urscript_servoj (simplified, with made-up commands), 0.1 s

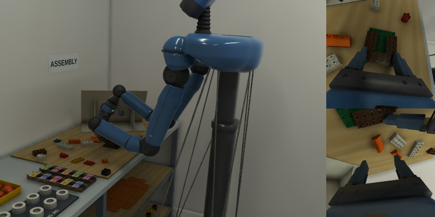R joints -18 20 105 0 -97 18, 601 -51 120, 45 14 -88, -2 99 14, 69. L joints -6 11 94 50 -96 106, 500 1 50, -1 -76 -65, -100 1 0, 69. Torso joints 647. Base. Camera -324 1533 690, 32 -92 -25, -94 -34 6
right: servoj([-0.3080, 0.3566, 1.8317, -0.0040, -1.7009, 0.3163])
right: rq_move(67)
left: servoj([-0.1059, 0.1996, 1.6480, 0.8707, -1.6776, 1.8421])
left: rq_move(67)
set_torso([0.647])
set_base([0.000, 0.000, 0.0000])

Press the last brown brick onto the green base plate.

right: servoj([-0.3078, 0.3569, 1.8291, -0.0039, -1.6993, 0.3162])
left: servoj([-0.0908, 0.2290, 1.6839, 0.8591, -1.7242, 1.9071])
set_base([0.000, 0.000, -0.0003])
